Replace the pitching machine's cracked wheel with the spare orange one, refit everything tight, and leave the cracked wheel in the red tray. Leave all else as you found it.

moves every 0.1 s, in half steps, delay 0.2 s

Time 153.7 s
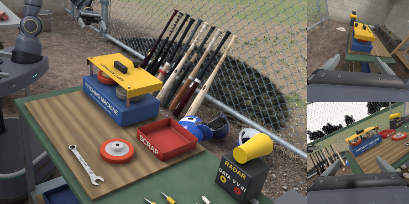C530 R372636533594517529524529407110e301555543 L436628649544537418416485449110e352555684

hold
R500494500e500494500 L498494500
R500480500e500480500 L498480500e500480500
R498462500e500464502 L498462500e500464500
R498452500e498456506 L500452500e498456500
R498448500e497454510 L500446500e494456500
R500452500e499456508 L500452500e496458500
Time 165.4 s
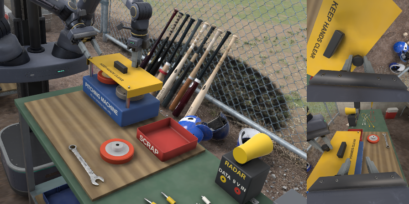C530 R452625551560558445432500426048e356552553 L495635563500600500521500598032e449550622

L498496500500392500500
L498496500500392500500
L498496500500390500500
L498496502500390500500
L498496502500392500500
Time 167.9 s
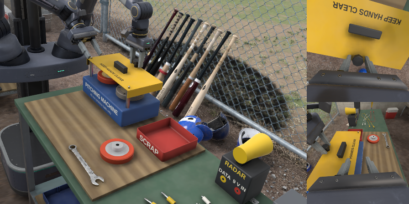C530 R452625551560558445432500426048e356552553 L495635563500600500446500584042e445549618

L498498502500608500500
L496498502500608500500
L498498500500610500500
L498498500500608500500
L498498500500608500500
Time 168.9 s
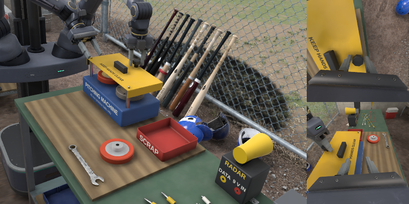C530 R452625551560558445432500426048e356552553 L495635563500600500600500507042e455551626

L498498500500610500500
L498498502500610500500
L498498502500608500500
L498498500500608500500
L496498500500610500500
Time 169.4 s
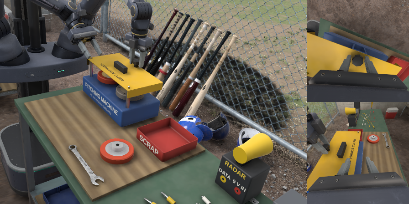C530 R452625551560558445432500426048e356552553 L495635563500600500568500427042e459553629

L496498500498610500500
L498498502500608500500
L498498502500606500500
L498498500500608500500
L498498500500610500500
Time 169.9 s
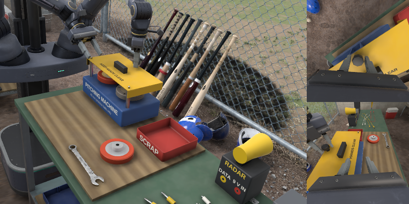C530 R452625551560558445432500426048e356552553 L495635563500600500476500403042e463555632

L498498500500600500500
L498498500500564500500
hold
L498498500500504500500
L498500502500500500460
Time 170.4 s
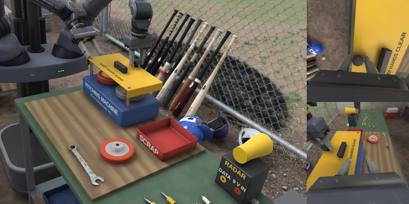C530 R452625551560558445432500426048e356552553 L495635563500600500420500440042e466557634

L498500502500500500460
L498498500500500500460
hold
L498498500500500500490
L498498500500500498490
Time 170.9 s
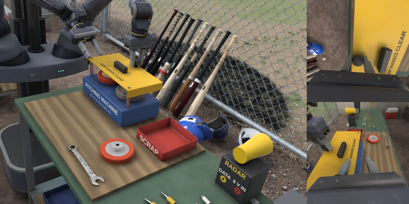C530 R452625551560558445432500426048e356552553 L495635563500600500420500440032e466557634

L498498500500500498490
hold
hold
L498498500500500500500
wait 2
L498498500500456500500
L498498500500412500500
L498498500500392500500
L498498500500392500500
L498498500500390498500
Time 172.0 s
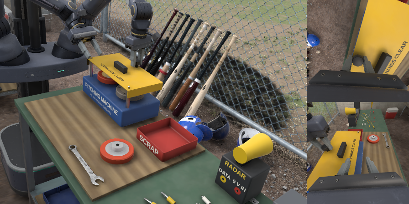C530 R452625551560558445432500426048e356552553 L495635563500600500450500414032e464556632

L498496500500390498500
L498496500500392500500
L498496500500392500500
L498496500500394500500
L498496500500392500500
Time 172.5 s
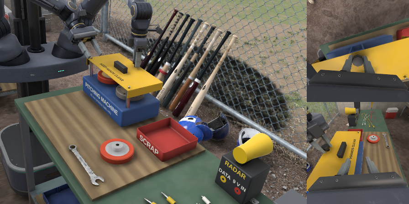C530 R452625551560558445432500426048e356552553 L495635563500600500546500411032e460553630

L498496500500390500500
L498496500500390500500
L498496500500394500500
L498496500500392500500
L498496500500392500500e479496482
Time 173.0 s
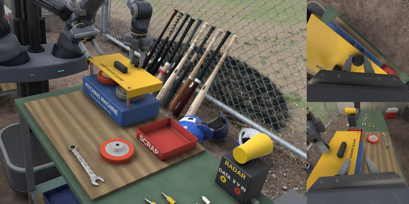C530 R452625551560558445432500426048e356552553 L495635563500600500600500499032e456552627

L498496500500390500500
L498496500500390500500
L498496500500392500500
L498496500500390500500
L498496500500392500500
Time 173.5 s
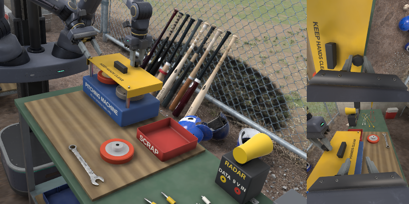C530 R452625551560558445432500426048e356552553 L495635563500600500556500583032e451550623

L498496500500394500500
L498496500500390500500
L498496500500390500500
L498496500500394500500
L498496500500394500500
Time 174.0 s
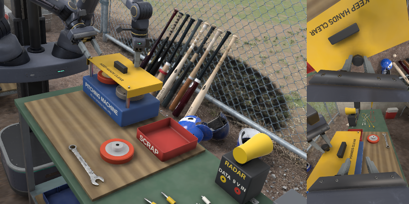C530 R452625551560558445432500426048e356552553 L495635563500600500460500592032e446550619

L498496500500392500500
L498496500500390500500
L498496500500390500500
L498496500500390500500
L498496500500392500500
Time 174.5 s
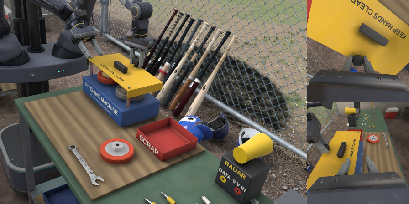C530 R452625551560558445432500426048e356552553 L495635563500600500402500517032e441550614

L498496500500392500500
L498496500500398500510
L498496500500434500500
hold
hold
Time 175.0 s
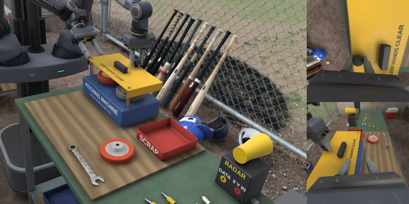C530 R452625551560558445432500426048e356552553 L495635563500600500421500438032e435551608

L496500502500508500500
L496500502500544500500
L498500502500584500500
L500498502500604500500
L500498502500608500500
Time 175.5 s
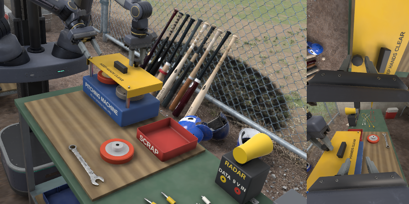C530 R452625551560558445432500426048e356552553 L494634563500600500412500452042e437550610

L498498502500610500500
L498498502500608500500
L498498502500610500500
L498498500500606500500
L498498500500608500500
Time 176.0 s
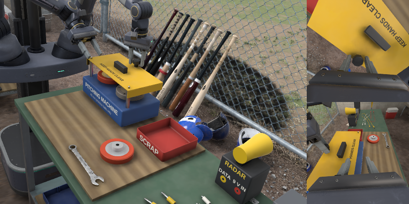C530 R452625551560558445432500426048e356552553 L495634563500600500412500547042e443550616

L498498500500610500500
L498498502500608500500
L496498502500606500500
L496498500500608500500
L498498500500610500500
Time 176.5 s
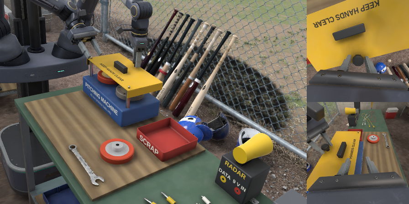C530 R452625551560558445432500426048e356552553 L495634563500600500491500600042e449550621

L500498502500608500500
L498498502500606500500
L496498500500610500500
L498500500500608500500
L498498502500610500500
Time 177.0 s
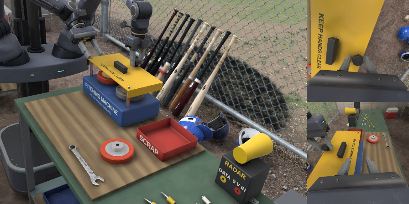C530 R452625551560558445432500426048e356552553 L495634563500600500584500554042e453551625

L498498502500608500500
L498498500500608500500
L498498500500608500500
L498498500500608500500
L498498500500608500500
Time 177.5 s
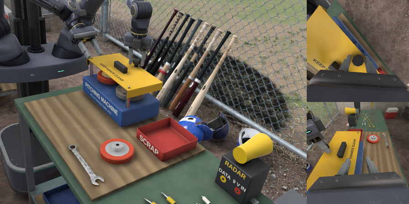C530 R452625551560558445432500426048e356552553 L495634563500600500595500468042e458552628

L498498502500606500500
L498498502500608500500
L498498502500610500500
L498500500500608500500
L496498500500608500500
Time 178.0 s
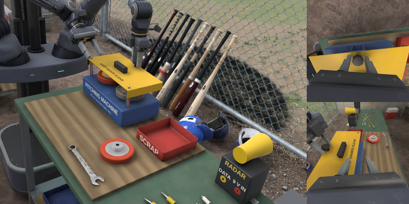C530 R452625551560558445432500426048e356552553 L495634563500600500515500401042e462554631

L498498500498608500500
L498498500498606500500
L498500500500600500500
L496498500500562498500
L498498500500526500500
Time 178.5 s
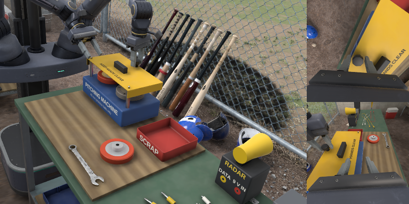C530 R452625551560558445432500426048e356552553 L495634563500600500427500432042e466557633

hold
L498500502500500500460
L496498502500498500460
L498498500500498500460
L498498500
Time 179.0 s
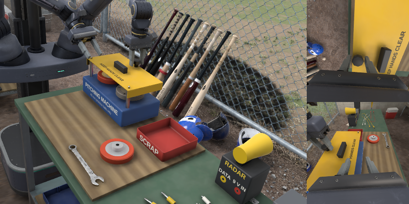C530 R452625551560558445432500426048e356552553 L495634563500600500420500440042e466557634

L498498500500500498466
hold
hold
hold
hold
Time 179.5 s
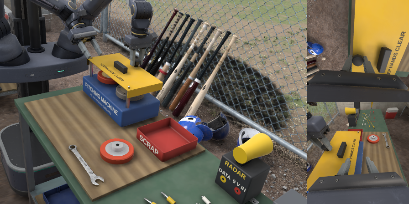C530 R452625551560558445432500426048e356552553 L495634563500600500420500440032e466557634

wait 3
L496496500
hold
hold
L496496500500456500500
L496496500500412500500
L496496500500392500500
L496496500500392500500
L496496500500392500500
L496496500500392500500
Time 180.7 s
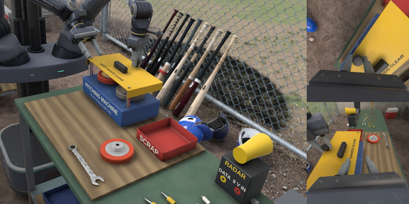C530 R452625551560558445432500426048e356552553 L495634563500600500487500401032e463555632

L496496500500392500500
L496496500500390500500
L496496500500390500500e479490484
L496496500500392500500
L496496500500392500500
